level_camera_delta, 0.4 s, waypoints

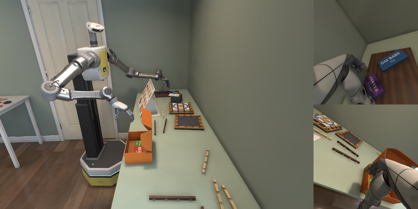R -253 589 1141, 0 100 0, 99 0 -17, 104, tips 9 -10 133, 25 113 134, 7 113 136, -12 114 131. L 100 663 2130, 0 100 0, -74 0 -67, 89, tips 10 2 134, 25 -103 136, 6 -104 136, -11 -104 131. Base. Camera 1524, -1 39 92, 100 2 0

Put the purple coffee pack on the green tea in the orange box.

Rt500501501m500500500 L501548500500497500501t500500500i500500500m500500500r500501500 B500500500
